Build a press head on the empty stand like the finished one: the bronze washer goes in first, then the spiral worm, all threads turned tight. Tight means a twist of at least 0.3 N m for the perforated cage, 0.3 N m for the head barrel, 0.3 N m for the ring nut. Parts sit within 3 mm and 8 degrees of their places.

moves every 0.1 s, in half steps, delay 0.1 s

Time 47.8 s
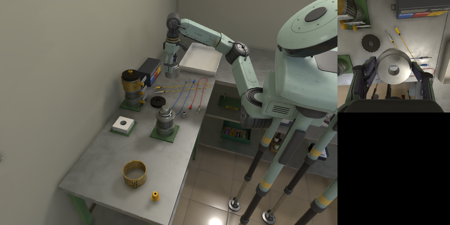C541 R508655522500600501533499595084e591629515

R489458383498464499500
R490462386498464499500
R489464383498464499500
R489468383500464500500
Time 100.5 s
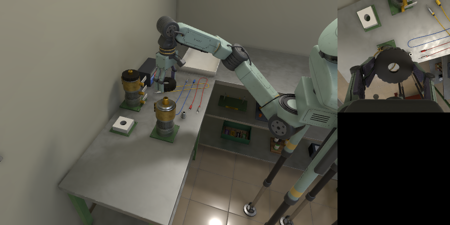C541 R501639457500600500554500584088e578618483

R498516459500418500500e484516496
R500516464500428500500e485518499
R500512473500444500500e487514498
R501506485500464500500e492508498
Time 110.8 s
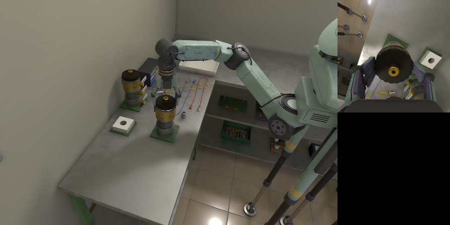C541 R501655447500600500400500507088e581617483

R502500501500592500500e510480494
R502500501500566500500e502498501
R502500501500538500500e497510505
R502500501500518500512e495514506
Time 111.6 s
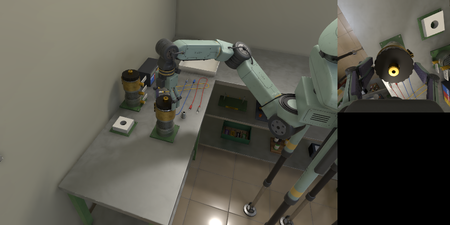C541 R501655447500600500424500565100e581616483

R500500500500472500500
R500500500500440500500
R500500500500410500500
R500500500500392500500
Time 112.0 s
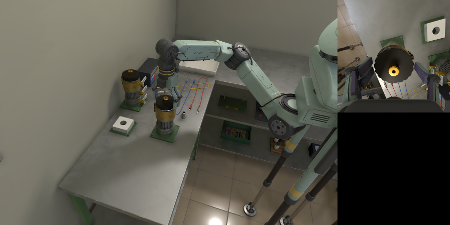C541 R501655447500600500409500542100e580619484

R500500500500384500500
R500500500500382500500e484532505
R501502498500382500500
R501502498500382500500
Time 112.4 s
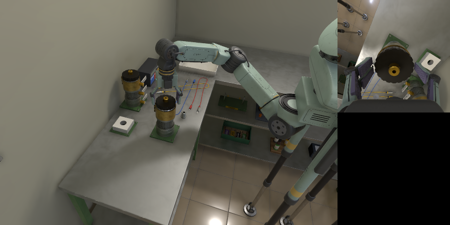C541 R501655447500600500408500461100e577625486

R500500500502382501500e496506500
R500500500500382500500e500500500
R500498500500380500500
R500500500500380500500e500500500
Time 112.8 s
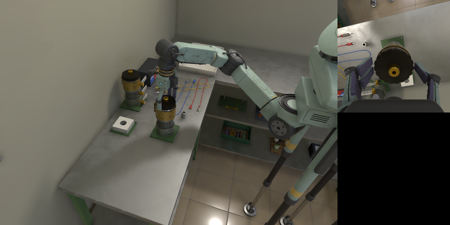C541 R501655447500600500469500405100e576627486

R500502500500382500500
R500500500500382500500e500500500
R500500500500380500500e503492499
R500500500500384500500
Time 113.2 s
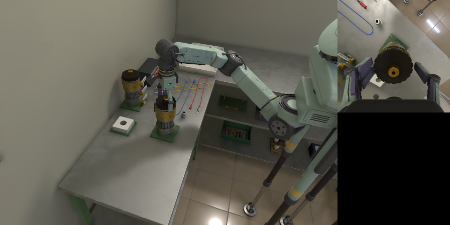C541 R501655447500600500551500414100e576627486

R500500500500400500500
R500500500500422500500e503492499
R500500500500450500500
R502498501500476500460
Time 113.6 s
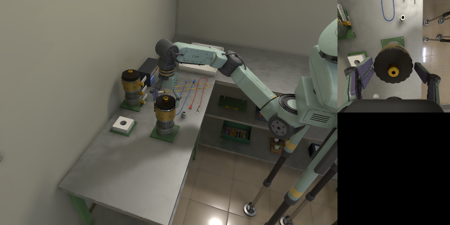C541 R501655447500600500593500464100e576626486

R500500500500490500460
R497500501500498500460
R500500500500500500460
R500500500500500500460
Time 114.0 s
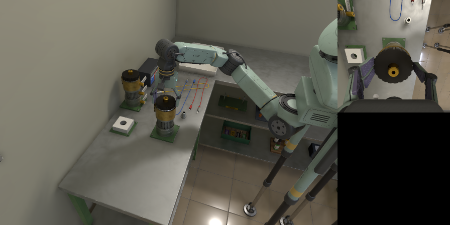C541 R501655447500600500595500470088e576626486

R503500499500500500490
R503500499500500500490
R502500501500500500490
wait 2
R503500499500528500500
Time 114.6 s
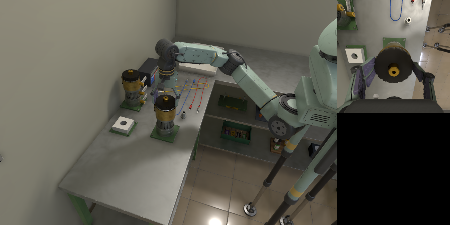C541 R501655447500600500596500470088e576626486

R503502499500560500500
R502502501500588500500
R502502501500604500500e514470494
R502500501501616498500
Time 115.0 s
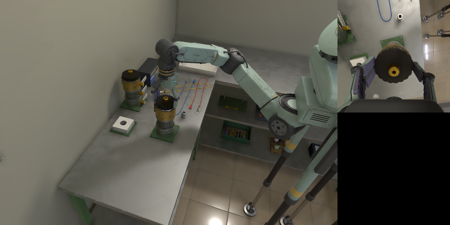C541 R501655447499600500579500439088e577624485

R503500499501620498500
R503500499500618500500
R503500499500618500500e505492498
R503500499500618500500e501502503
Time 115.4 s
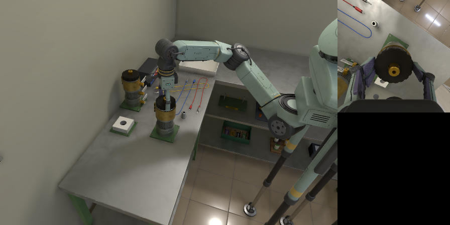C541 R501655447500600500509500400088e580617484

R503500499500616500500e496508503
R503500499500618500500
R503500499498618499500e500500500
R503500499498618499500e502500501
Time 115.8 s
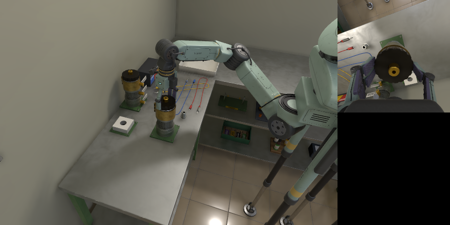C541 R501655447500600501425500434088e580617484

R503500499500616500500e498508504
R503500499500616500500e501502503
R503500499500616500500
R503500499500602500500e505492498
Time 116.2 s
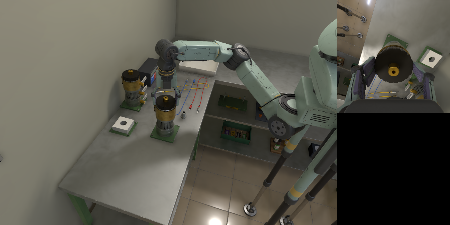C541 R501655447500600501400500500088e580618484

R503500499500578500500e501504503
R503500499500556500500
R501500498499538502500
R501500498499526502500
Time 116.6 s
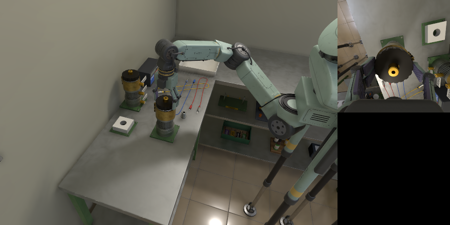C541 R501655447500600500417500556088e581617483

R503500499500518500500
hold
hold
R503498499500506500521
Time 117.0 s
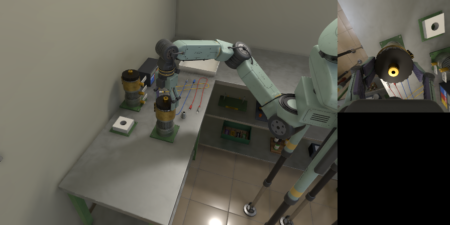C541 R501655447500600500422500562088e581616483

hold
hold
hold
hold
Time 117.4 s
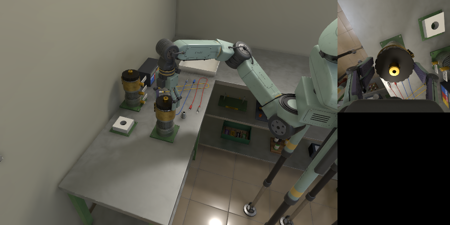C541 R502655447500600500423500564100e581616483

R498500499500500500500
hold
hold
hold
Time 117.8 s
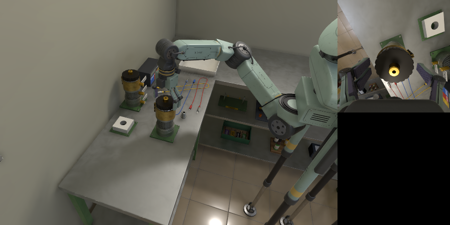C541 R501655447500600500423500564109e581616483

R502484501500496500511
R504466500500490500500
R524452492500482500500
R548452484500478500500
R570462477500476500500e540486518
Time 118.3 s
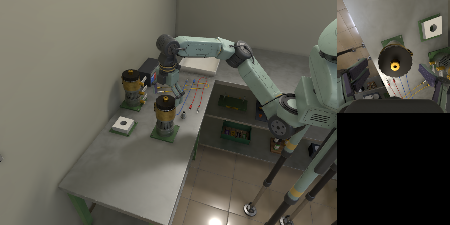C541 R504648446500600500418500557120e584613483

R581476473500474500500e546494525
R587486470500472500500e547498526
R586490471501474498500
R572492476499478497500
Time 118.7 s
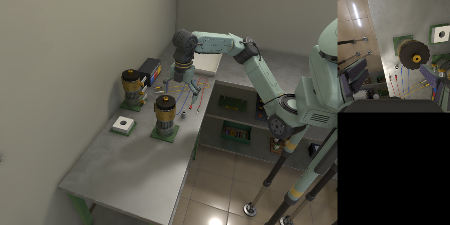C541 R521643440499600501409499540120e594611488

R554492482499484497500
R535494488499488497500
R520496492
R509498496498496499500
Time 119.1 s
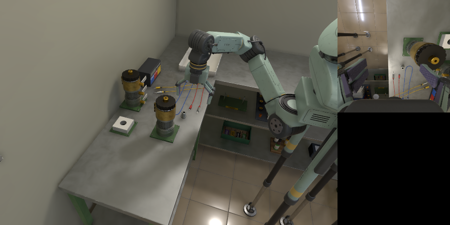C541 R531641437499600501405499531120e598611490

R505498498
hold
hold
hold
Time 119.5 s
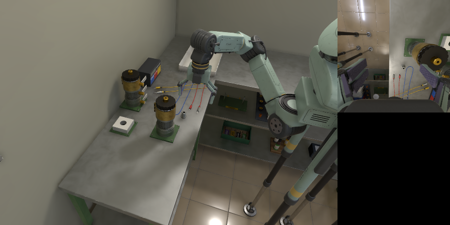C541 R532641437499600500404499529120e598611490

hold
hold
hold
hold
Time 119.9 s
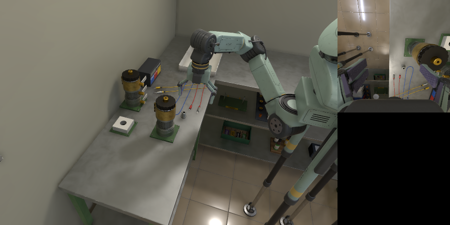C541 R532641437500600500404500529120e598611490

hold
hold
